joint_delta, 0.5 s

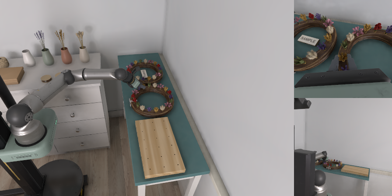R joints -65 94 -100 89 -53 -69 -49, 719 290 57, 65 28 -71, 39 -92 0, 26. Torso joints 442. Base. Camera 541 -793 928, 14 73 -67, 98 -17 2

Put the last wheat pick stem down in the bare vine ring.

R501495498499495498501515 B500500500
